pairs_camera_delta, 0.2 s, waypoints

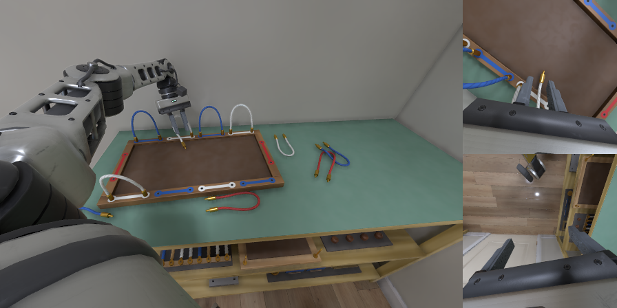R 387 210 131, 0 75 66, -34 -62 70, 110. L -190 -95 664, 20 89 40, -82 38 -43, 29. Base. Head 35 41. Camera 1298, 0 -75 -66

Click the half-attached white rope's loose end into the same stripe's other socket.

R: position x=+0 y=+0 z=+0 | L: position x=+0 y=+0 z=+0 rotation rx=-0.3 ry=+0.1 rz=+0.1 | base forward=+0 left=+0 turn_left=+0.0
